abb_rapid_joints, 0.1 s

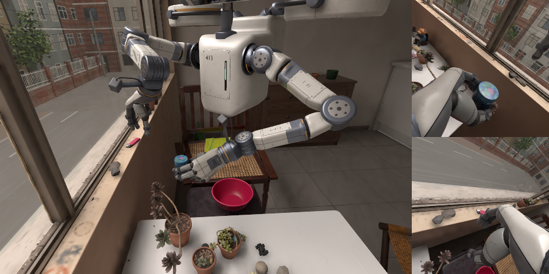R joints 106 1 -108 78 -81 113 -17, 429 -39 343, 0 -1 -100, -1 -100 1, 56, tips 15 11 124, 24 82 125, 6 82 125, -10 40 66, -22 39 59. L joints 9 66 -58 124 -39 -22 160, 376 84 219, 23 -85 -48, -97 -26 0, 39, tips 15 -18 125, 23 -71 125, 6 -73 125, -10 -43 56, -22 -42 51. Torso joints 642. Camera 736 543 618, -65 -62 -45, -68 73 -3
T_ROB_R: MoveAbsJ [105.7,0.7,-107.7,78.1,-81.3,113.0,-17.5], vmax, fine, tool0;
T_ROB_R: g_MoveTo 55.9;
T_ROB_R: Set_thumb [15.4,11.3,123.9];
T_ROB_R: Set_index [23.6,82.3,125.5];
T_ROB_R: Set_middle [6.2,82.1,125.1];
T_ROB_R: Set_ring [-10.0,40.3,65.7];
T_ROB_R: Set_little [-21.5,38.7,59.4];
T_ROB_L: MoveAbsJ [9.2,66.3,-57.9,124.1,-39.2,-21.8,160.3], vmax, fine, tool0;
T_ROB_L: g_MoveTo 39.0;
T_ROB_L: Set_thumb [15.2,-18.3,124.5];
T_ROB_L: Set_index [23.3,-71.5,124.9];
T_ROB_L: Set_middle [5.9,-73.3,125.0];
T_ROB_L: Set_ring [-10.1,-43.2,55.5];
T_ROB_L: Set_little [-21.9,-41.9,50.9];
Set_torso [642.0];

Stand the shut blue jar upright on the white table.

T_ROB_R: MoveAbsJ [106.2,0.8,-108.1,78.1,-80.9,112.9,-17.8], vmax, fine, tool0;
T_ROB_R: g_MoveTo 56.4;
T_ROB_R: Set_thumb [15.5,10.9,123.9];
T_ROB_R: Set_index [23.6,82.5,125.5];
T_ROB_R: Set_middle [6.2,82.2,125.1];
T_ROB_R: Set_ring [-10.0,40.2,65.7];
T_ROB_R: Set_little [-21.2,38.8,59.5];
T_ROB_L: MoveAbsJ [-2.9,69.2,-50.0,125.2,-52.6,-23.0,171.9], vmax, fine, tool0;
T_ROB_L: g_MoveTo 24.1;
T_ROB_L: Set_thumb [16.7,-43.1,118.6];
T_ROB_L: Set_index [22.3,-60.5,122.9];
T_ROB_L: Set_middle [5.9,-61.2,121.0];
T_ROB_L: Set_ring [-10.2,-43.5,55.3];
T_ROB_L: Set_little [-21.5,-41.9,50.9];
